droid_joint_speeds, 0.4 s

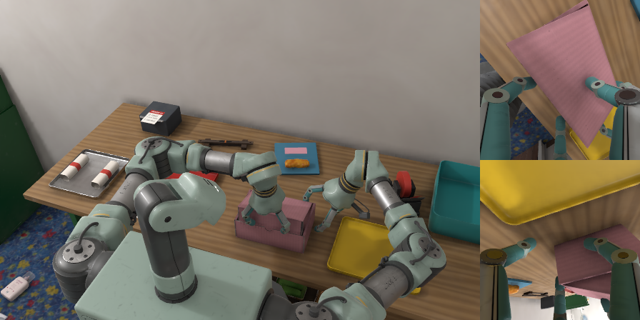R joints 69 30 -63 74 -122 100 57, 591 -123 44, -1 45 -89, -65 68 35, 84, tips 0 -50 147, 43 25 146, -43 25 147. L joints 86 13 -85 106 -147 117 52, 485 -7 97, 25 1 -97, 97 0 25, 86, tips 0 53 146, 44 -24 147, -44 -24 147. Torso joints 283. Base. Camera -327 -280 1017, 71 31 -64, 36 -93 -5

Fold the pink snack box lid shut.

[0.00, 0.00, 0.00, 0.00, 0.00, 0.00, 0.00, 0.41, 0.000, 0.000, 0.000, 0.000, 0.000, 0.000, 0.000, 0.000, 0.000, -0.05, -0.02, 0.04, -0.15, 0.21, 0.03, -0.13, 0.27, 0.000, 0.018, 0.000, 0.007, -0.009, 0.000, -0.006, -0.007, 0.000, 0.000, 0.000, 0.000, 0.000]
